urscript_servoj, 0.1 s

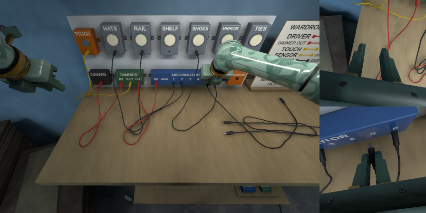R joints 93 32 -90 74 86 -76 69, 689 -213 87, 51 1 -86, -1 -100 -1, 11. L joints 137 67 -122 122 102 -81 79, 507 319 203, 52 1 -85, 0 -100 -1, 27. Torso joints 312. Base. Head 0 45. Camera 158 0 470, 71 0 -71, 0 -100 0
servoj([1.6228, 0.5631, -1.5632, 1.2877, 1.5035, -1.3237, 1.2080]) # right
rq_move(231) # right
servoj([2.3980, 1.1749, -2.1271, 2.1281, 1.7762, -1.4073, 1.3779]) # left
rq_move(194) # left
set_torso([0.312])
set_base([0.000, 0.000, 0.0000])
set_head([0.0017, 0.7860])

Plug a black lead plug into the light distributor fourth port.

rq_move(255) # right
